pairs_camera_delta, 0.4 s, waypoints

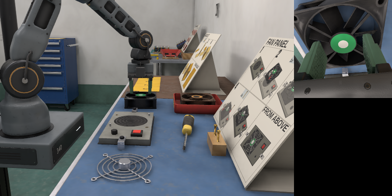R -24 -32 1042, 0 97 25, 100 0 0, 58. Base. Camera 288, 1 -97 -25

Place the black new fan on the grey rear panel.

position x=+0 y=+17 z=+3 rotation rx=+0.0 ry=+0.0 rz=+0.1 | base forward=+0 left=+0 turn_left=+0.0
